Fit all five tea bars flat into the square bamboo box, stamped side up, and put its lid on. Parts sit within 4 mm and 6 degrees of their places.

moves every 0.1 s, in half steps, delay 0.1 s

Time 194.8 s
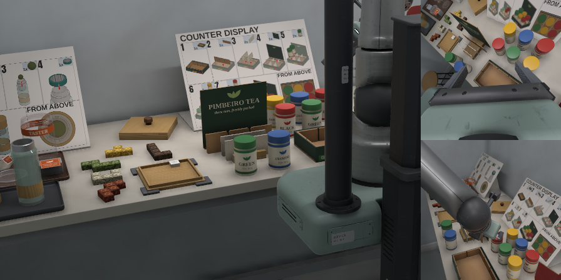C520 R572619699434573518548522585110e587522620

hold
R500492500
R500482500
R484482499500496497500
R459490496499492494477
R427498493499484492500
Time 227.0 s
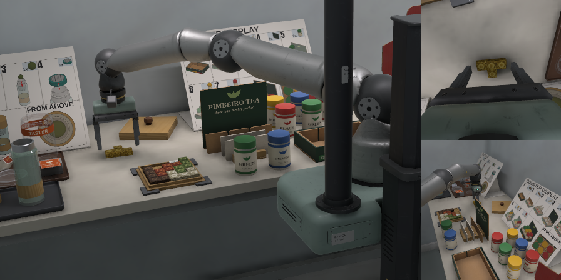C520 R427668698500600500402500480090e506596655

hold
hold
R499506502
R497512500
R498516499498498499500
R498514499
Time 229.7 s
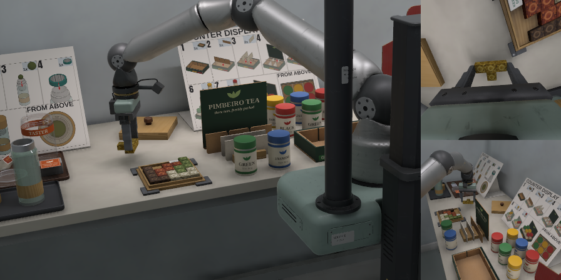C520 R438662684500600500499500400073e520574660

R520500475500430500500
R522500476500430500500
R522500476500430500500
R521500473500428500500
R523500474498428499500
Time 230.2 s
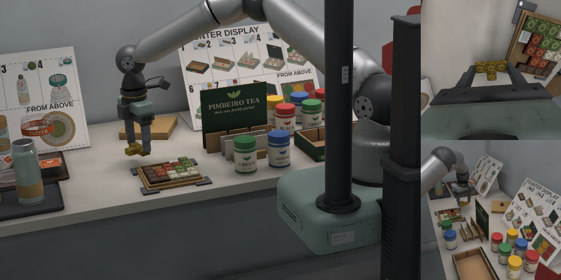C520 R444662677500600500562500422073e526569663

R522500476500430500500
R520500475500430500500e521496515
R520498475500430500500e522498518
R522500476500430500500e521498515
R520500475500434500500e518498513
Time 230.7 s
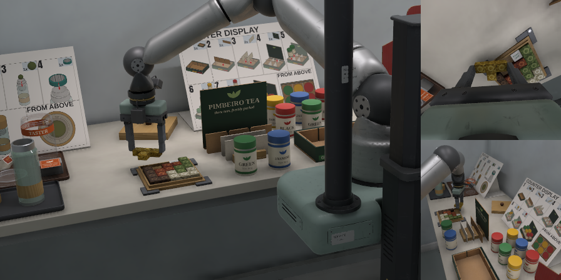C520 R450662670500600500598500478073e532567667

R518500478500442500500
R514502483500454500500
R511506488500464500500
R506508492498476499500
R503510495498486499500
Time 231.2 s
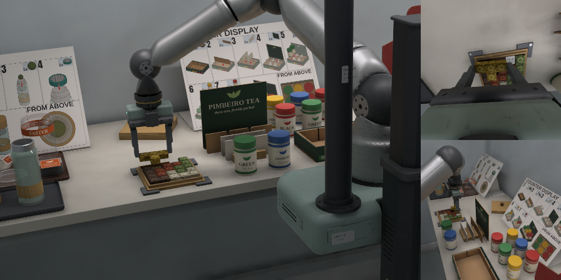C520 R454663665500600500597500524073e536567669

R504508498500492500500
R503506500
R500504500
hold
hold
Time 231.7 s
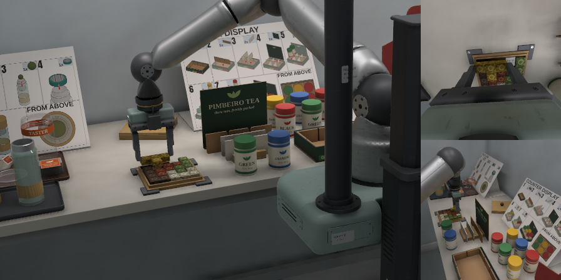C520 R454665665500600500596500529073e536568670

hold
R500502500
R500506503502500501500
R500510503502498501500
R500510500
R498508499
R500508500
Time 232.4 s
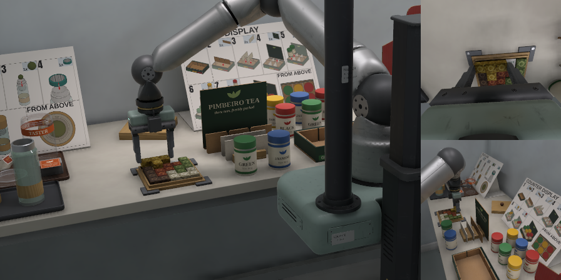C520 R454667665500600500595500530073e536568670

R500508500
R500510500
R500510500
R500508500
R500506500
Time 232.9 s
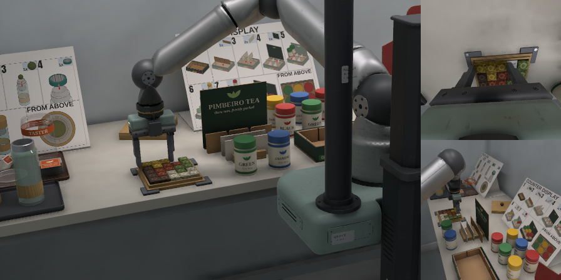C520 R454669665500600500595500530073e535569670

hold
hold
R500500500
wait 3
R500500500500500500510
R500500500500500500509
hold
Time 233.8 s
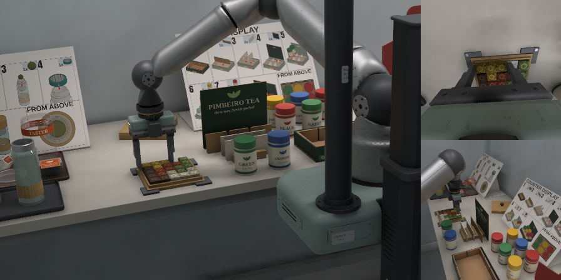C520 R454670665500600500595500530080e535570670

hold
R500498500
R500490500
R498478510502500501500
R494468537508500503500
R489466571514500505488
